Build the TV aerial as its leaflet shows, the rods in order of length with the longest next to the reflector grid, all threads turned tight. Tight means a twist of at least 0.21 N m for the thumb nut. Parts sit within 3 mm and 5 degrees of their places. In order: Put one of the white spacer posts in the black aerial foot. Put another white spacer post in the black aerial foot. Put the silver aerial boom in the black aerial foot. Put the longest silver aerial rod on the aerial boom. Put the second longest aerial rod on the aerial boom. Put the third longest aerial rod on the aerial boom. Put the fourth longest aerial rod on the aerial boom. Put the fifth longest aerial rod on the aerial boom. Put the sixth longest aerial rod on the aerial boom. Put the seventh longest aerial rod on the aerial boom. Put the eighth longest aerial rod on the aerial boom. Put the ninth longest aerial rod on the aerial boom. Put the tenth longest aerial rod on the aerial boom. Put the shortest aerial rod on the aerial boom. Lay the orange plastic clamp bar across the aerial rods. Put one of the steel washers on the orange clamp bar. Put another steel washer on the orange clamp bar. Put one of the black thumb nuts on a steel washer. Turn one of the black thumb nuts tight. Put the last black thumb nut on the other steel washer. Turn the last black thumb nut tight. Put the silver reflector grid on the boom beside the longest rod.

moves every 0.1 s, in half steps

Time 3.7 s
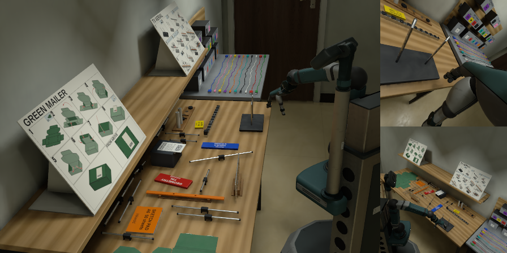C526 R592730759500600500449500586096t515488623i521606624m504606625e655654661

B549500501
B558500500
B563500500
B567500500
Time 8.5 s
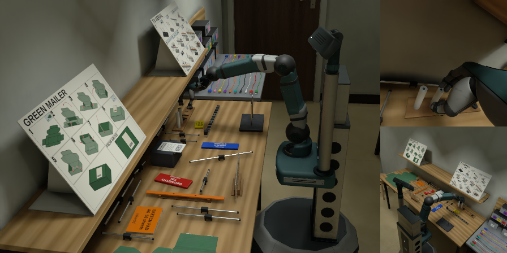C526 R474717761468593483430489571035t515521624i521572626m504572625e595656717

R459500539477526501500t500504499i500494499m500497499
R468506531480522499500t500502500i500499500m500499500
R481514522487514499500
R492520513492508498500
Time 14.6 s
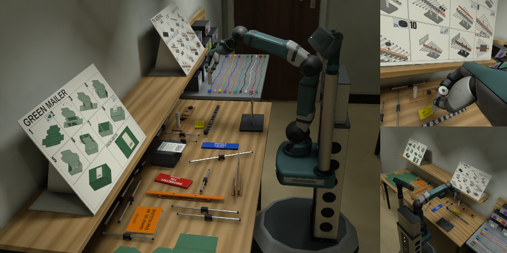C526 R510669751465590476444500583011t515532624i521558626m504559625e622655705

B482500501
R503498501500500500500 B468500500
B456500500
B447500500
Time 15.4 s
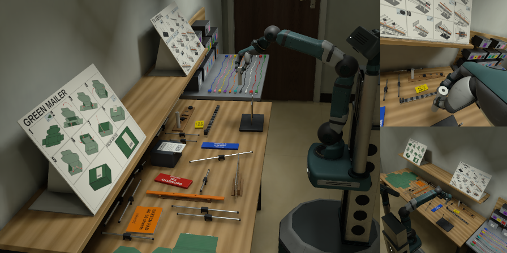C526 R550669743465591476443500582011t515532624i521558626m504559625e658655698

B437500500
R500500500 B444500500
B453500500
B463500500
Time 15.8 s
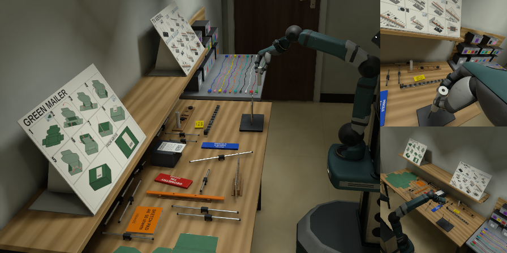C526 R571669738465590476443500582011t515532624i521558626m504559625e681655692

B476500500
B489500500
hold
hold
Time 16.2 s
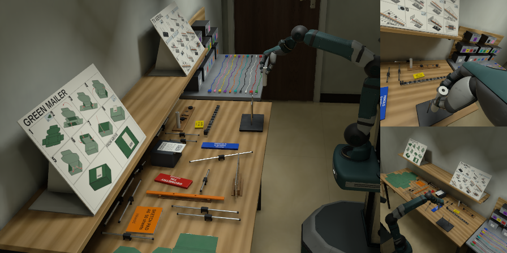C526 R576669737465591476443500582011t515532624i521558626m504559625e688655691

Rt504518494i499487495
hold
hold
R481516511t503516495i499489496m500495498
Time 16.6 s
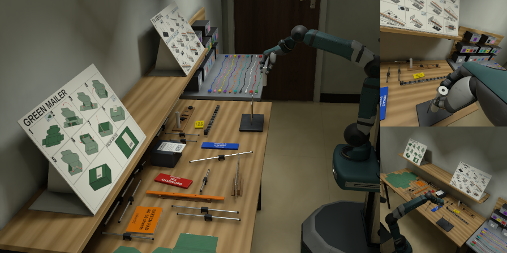C526 R575669737465591476443500582011t515532624i521558626m504559625e687655691

R459534525502498499500t503513496i500491497m500496499
R440554536
R436562538502498499500
R449568532502498499500t502514496i499489496
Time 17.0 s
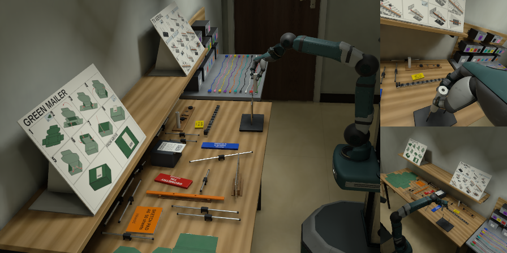C526 R563680744467591477442500582012t516532624i522558626m504559625e679654695

R467568522t502516495i498488496m500495498
R485556510t502518494i498487495
R495542503500500500500t502516495i499488496
R500524500t502513496i500490496m500496498
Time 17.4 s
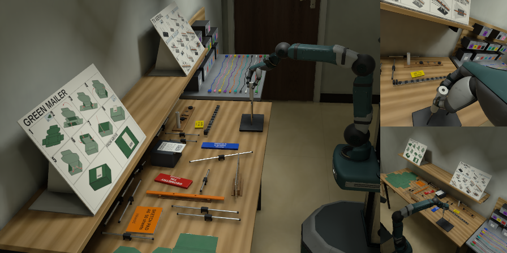C526 R560691746467592477442500582011t516532624i521558626m504559625e676654697

hold
hold
hold
R501502502503498501500
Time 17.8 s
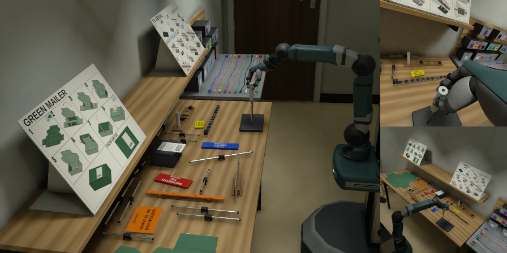C526 R560691746467592477442499582012t516532624i522558625m504559625e676654697

R501504502
R501504502503498501500
R501504502
R500506500
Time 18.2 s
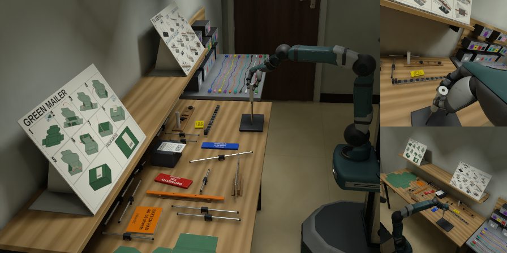C526 R561692746467592478441498581012t516532624i522558625m504559625e677654697

R500508500
R500512500
R500512500
hold
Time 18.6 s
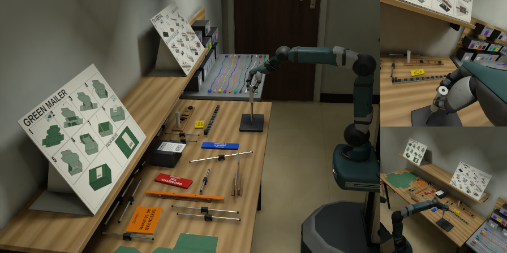C526 R561695746467592478441498581012t516532624i522558625m504559625e677654697

hold
hold
R500508500
R501516502
R502516503499500498500
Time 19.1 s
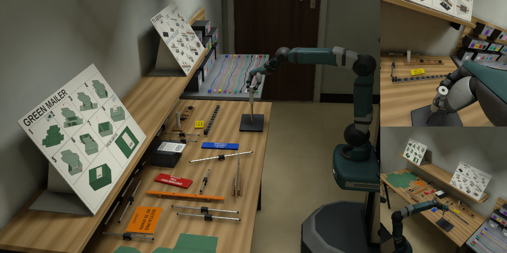C526 R561696746467592478441498581012t516532624i522558625m504559625e677654697

R503510505
R502504499
R497502492500498500500
R498500497
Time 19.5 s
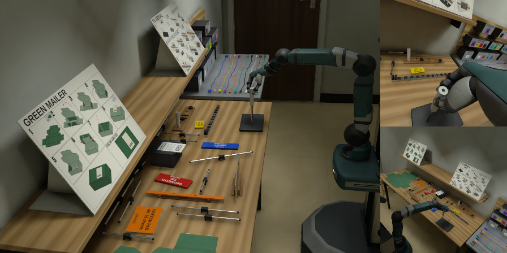C526 R561698746468592478441499581012t516532624i522558625m504559625e677654697

R498502508500502500500
R499502506500500500500
R497502495
R498504494
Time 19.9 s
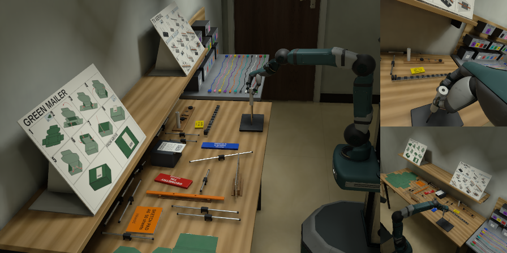C526 R560698746468592478441499580012t516532624i522558625m504559625e676654697

R503508501
hold
hold
hold
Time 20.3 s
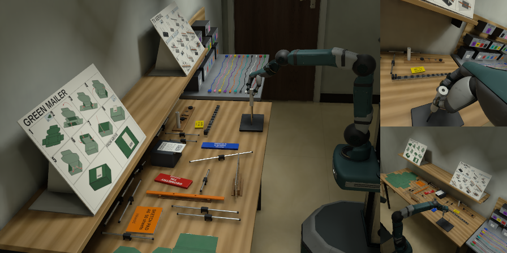C526 R561699746468592478441498580012t516532624i522558625m504559625e676654697

R500528500t501513496
R500556500
R500576500
R500580500
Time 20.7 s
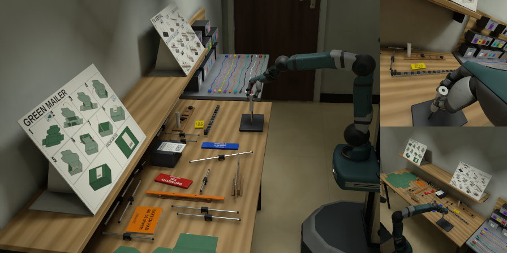C526 R561708746468592478441498580012t515532624i522558625m504559625e676654697

R500582500
R501576502
R501562502
R501546502
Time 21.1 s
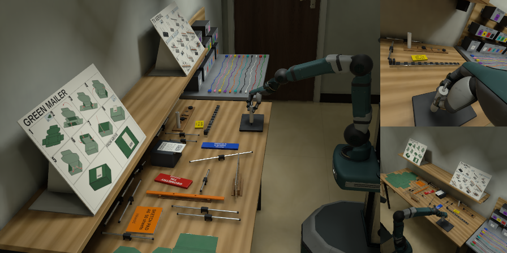C526 R561724746468592478441498580012t515532624i522558625m504559625e673654698

R500526500
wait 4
Rt501510498i499493498m501497499
Rt500503499i500498499m500499499
Rt500499500i500501500m500501500
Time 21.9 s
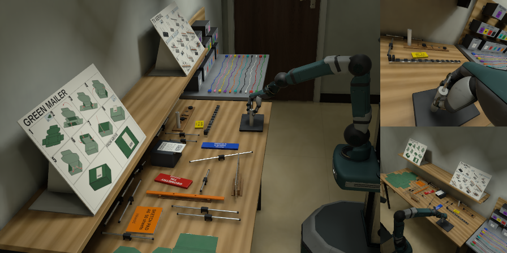C526 R561727746468592478441498580013t515531625i522558626m504560625e673654699

Rt500497500i500503500m500503500
Rt500495500i500505500m500505500
Rt500490500i500513500m500510500
Rt500494500i500510500
